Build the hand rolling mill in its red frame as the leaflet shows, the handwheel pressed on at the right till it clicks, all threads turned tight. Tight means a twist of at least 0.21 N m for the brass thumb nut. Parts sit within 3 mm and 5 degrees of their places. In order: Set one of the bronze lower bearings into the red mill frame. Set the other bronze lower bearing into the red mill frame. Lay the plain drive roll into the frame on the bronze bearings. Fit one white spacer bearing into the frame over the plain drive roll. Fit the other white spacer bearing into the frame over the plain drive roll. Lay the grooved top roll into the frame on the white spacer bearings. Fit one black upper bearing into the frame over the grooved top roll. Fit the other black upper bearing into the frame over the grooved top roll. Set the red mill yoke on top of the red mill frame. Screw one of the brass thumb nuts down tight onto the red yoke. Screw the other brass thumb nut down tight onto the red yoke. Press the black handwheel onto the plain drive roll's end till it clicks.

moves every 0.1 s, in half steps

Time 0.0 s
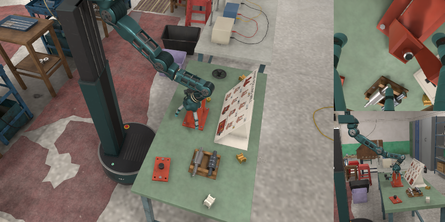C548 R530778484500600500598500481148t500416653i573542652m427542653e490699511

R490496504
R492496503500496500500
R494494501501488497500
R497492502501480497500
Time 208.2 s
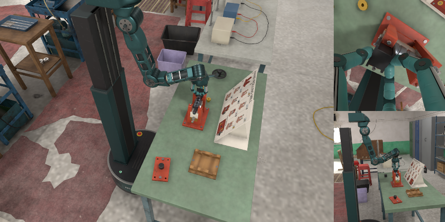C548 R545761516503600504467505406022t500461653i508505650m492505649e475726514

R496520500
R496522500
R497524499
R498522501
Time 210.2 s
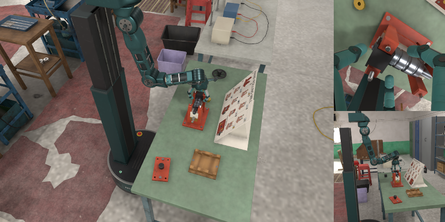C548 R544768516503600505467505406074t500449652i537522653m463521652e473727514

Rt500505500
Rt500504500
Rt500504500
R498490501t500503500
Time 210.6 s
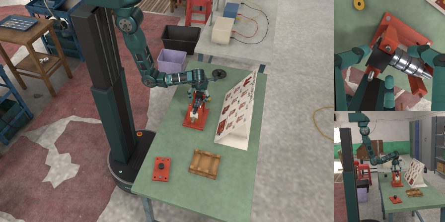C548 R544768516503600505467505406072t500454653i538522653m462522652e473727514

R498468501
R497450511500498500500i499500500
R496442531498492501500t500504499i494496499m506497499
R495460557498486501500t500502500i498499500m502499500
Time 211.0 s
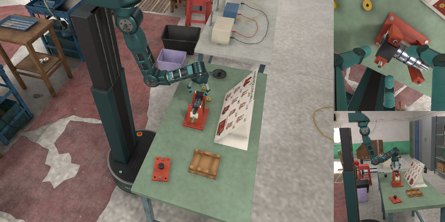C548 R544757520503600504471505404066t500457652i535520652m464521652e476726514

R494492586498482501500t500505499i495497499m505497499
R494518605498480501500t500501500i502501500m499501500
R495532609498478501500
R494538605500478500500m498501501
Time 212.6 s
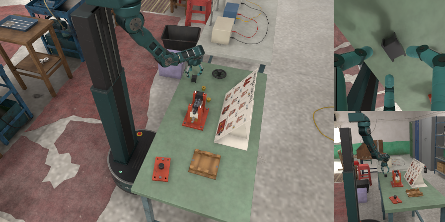C548 R542791597500600499528500404066t500459652i536521652m464521653e491717544

R497512507502498499500
hold
hold
hold
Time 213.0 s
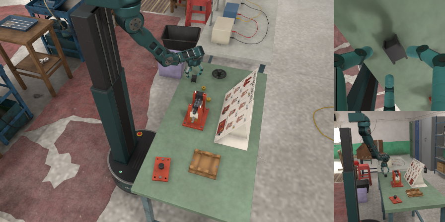C548 R542792597500600500528500404066t500459652i536521652m464521653e492716545

hold
R497516499
R497530499
R497534499499498498500
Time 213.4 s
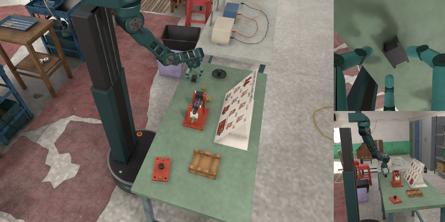C548 R542796597500600500528500404066t500459652i536521652m464521653e493715546

R499528498
R497516499500500500500
hold
hold
Rt500502500i498499500m502499500
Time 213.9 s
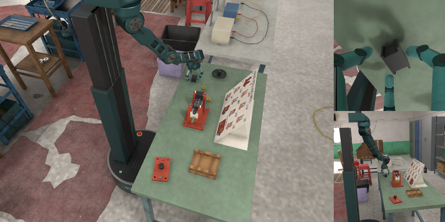C548 R542799597500600500529500404066t500459652i536521652m464521653e495713547

Rt500504500i496498500m504497500
hold
Rt500504500i496498500m504497500
Rt500504500i496498500m504497500
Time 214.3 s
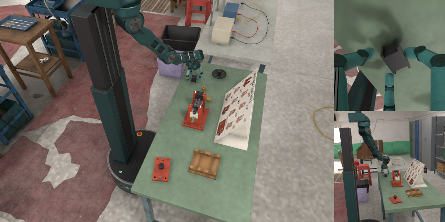C548 R542799597500600500529500404056t500464652i532519652m469518652e495713547

Rt500504500i496498500m504497500
Rt500504500i501500500m504497500
Rt500504500m504497500
Rt500504500m504497500
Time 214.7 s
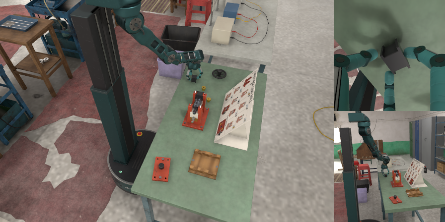C548 R542799597500600500529500404049t500469652i532519652m474515652e495713547

Rt500504500m504497500
Rt500504500m504497500
Rt500504500m504497500
Rt500504500m504497500
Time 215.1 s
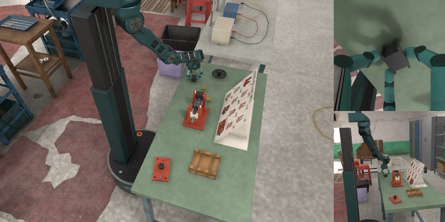C548 R542799597500600500529500404042t500474652i533519652m478512653e495713547

Rt500504500m504497500
Rt500504500m504497500
Rt500504501m505497500
Rt500504501m505497500
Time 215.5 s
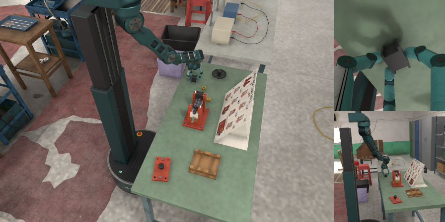C548 R542799597500600500529500404037t500478652i533519652m482511653e495713547

Rt500504500m505497499
Rt500501499i498499500m503498499
Rt500504498i493496499m506496497
Rt500504498i493496498m506496496
Rt500505498i492495498m507496496
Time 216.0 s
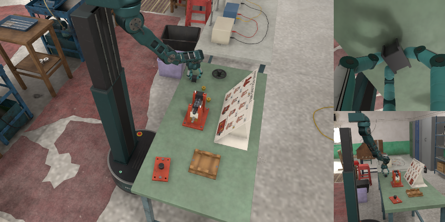C548 R542799597500600500529500404032t500482652i532519652m485508652e495713547

hold
hold
hold
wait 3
R497476499500504500500t500505497i488493496m509495495
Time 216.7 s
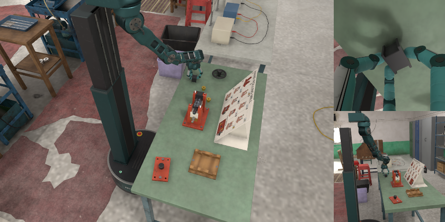C548 R542799597500600500529500404030t500483651i532519652m486508652e495713547

R497454495500508500500t500507497i487492496m510494494
R496434479500520500500i485492495m510494494
R494422459499532498500
R492418441499540498500t500506497i483490494m511494494
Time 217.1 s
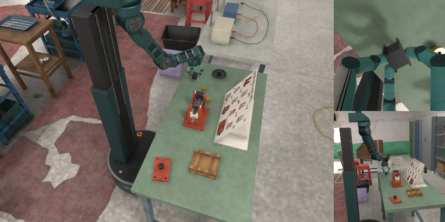C548 R542787593500600500515500401027t500486650i533519653m489506650e487720541

R493420427500542500500t500507496i481489493m512493493
R493426417500544500500t500507496i480489493
R495432412499546498500m512493493
R494438407497546499500
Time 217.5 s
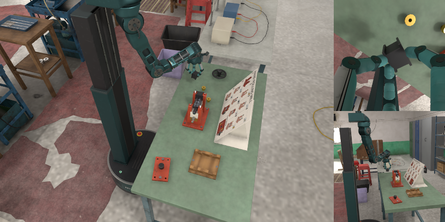C548 R541772578501600501487501401025t500488649i533519653m490506650e477725531

R495442404498544501500
R495446404498544501500
R494450403497544499500
R495452400497546499500
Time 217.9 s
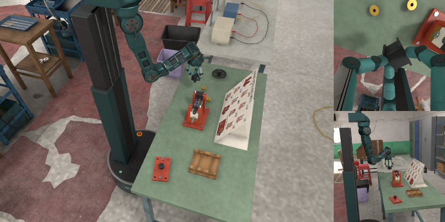C548 R540759555500600500452500413024t500488648i534519653m490506650e471727524

R495454397497546499500
R495458397497544499500
R494462395498544501500
R495468393498544501500
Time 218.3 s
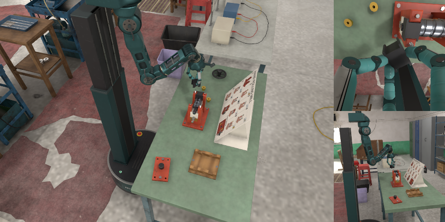C548 R539750533500600500425500433024t500488648i534519653m490506650e468728520

R497472392497544499500
R495480390497546499500
R495490390497544499500
R496508402497540499500
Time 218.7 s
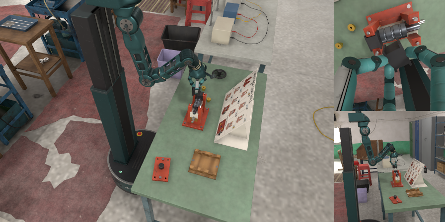C548 R538746510500600500408500461024t500488648i534519653m490506650e469728516

R497524419497534499500
R497534450497526499500
R498532478497518499500
R499522494497510499500
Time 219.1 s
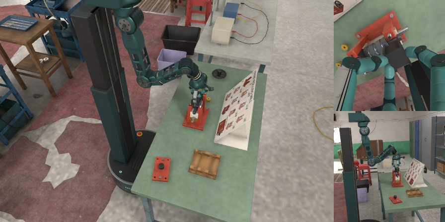C548 R538751498500600500402500479024t500488648i534519653m490506650e466728515

hold
hold
hold
R497504502494498499500
